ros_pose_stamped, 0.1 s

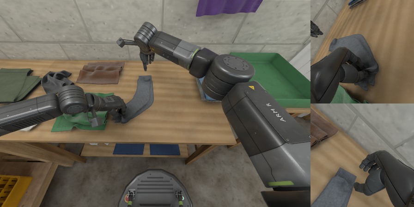R 689 57 882, 0 0 -100, 100 6 0, 41, tips 15 19 125, 21 75 125, 4 74 125, -13 74 121, -27 77 109. L 418 166 798, 0 -1 -100, -66 75 -1, 0, tips 15 -40 125, 22 -54 127, 5 -52 125, -13 -47 122, -28 -49 109. Base. Head 0 46. Camera 142 2 1273, 59 0 -81, 0 -100 0
right_pose: {position: {x: 0.6891, y: 0.0567, z: 0.8821}, orientation: {x: -0.684, y: -0.729, z: 0.000, w: 0.001}}
right_gripper: {position: 0.0407}
right_thumb: {thumb_x: 0.0155, thumb_y: 0.0189, thumb_z: 0.1246}
right_index: {index_x: 0.0209, index_y: 0.0749, index_z: 0.1251}
right_middle: {middle_x: 0.0040, middle_y: 0.0744, middle_z: 0.1253}
right_ring: {ring_x: -0.0127, ring_y: 0.0745, ring_z: 0.1212}
right_little: {little_x: -0.0272, little_y: 0.0769, little_z: 0.1088}
left_pose: {position: {x: 0.4180, y: 0.1662, z: 0.7980}, orientation: {x: 0.352, y: -0.936, z: 0.005, w: 0.000}}
left_gripper: {position: 0.0000}
left_thumb: {thumb_x: 0.0154, thumb_y: -0.0404, thumb_z: 0.1252}
left_index: {index_x: 0.0222, index_y: -0.0542, index_z: 0.1267}
left_middle: {middle_x: 0.0048, middle_y: -0.0516, middle_z: 0.1255}
left_ring: {ring_x: -0.0126, ring_y: -0.0472, ring_z: 0.1219}
left_little: {little_x: -0.0279, little_y: -0.0492, little_z: 0.1092}
base: {forward: 0.0000, left: 0.0000, turn_left: 0.000}
head: {pan: 0.001, tilt: 0.799}

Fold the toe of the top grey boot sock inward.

right_pose: {position: {x: 0.6894, y: 0.0566, z: 0.8820}, orientation: {x: -0.684, y: -0.729, z: 0.001, w: 0.001}}
right_gripper: {position: 0.0406}
right_thumb: {thumb_x: 0.0154, thumb_y: 0.0191, thumb_z: 0.1246}
right_index: {index_x: 0.0212, index_y: 0.0755, index_z: 0.1250}
right_middle: {middle_x: 0.0039, middle_y: 0.0742, middle_z: 0.1252}
right_ring: {ring_x: -0.0128, ring_y: 0.0745, ring_z: 0.1212}
right_little: {little_x: -0.0272, little_y: 0.0770, little_z: 0.1088}
left_pose: {position: {x: 0.4186, y: 0.1652, z: 0.8009}, orientation: {x: 0.356, y: -0.934, z: -0.001, w: 0.003}}
left_thumb: {thumb_x: 0.0209, thumb_y: -0.0821, thumb_z: 0.1006}
left_index: {index_x: 0.0182, index_y: -0.0281, index_z: 0.1137}
left_middle: {middle_x: 0.0047, middle_y: -0.0406, middle_z: 0.1196}
left_ring: {ring_x: -0.0126, ring_y: -0.0476, ring_z: 0.1218}
base: {forward: -0.0001, left: 0.0001, turn_left: 0.000}
head: {pan: -0.002, tilt: 0.798}
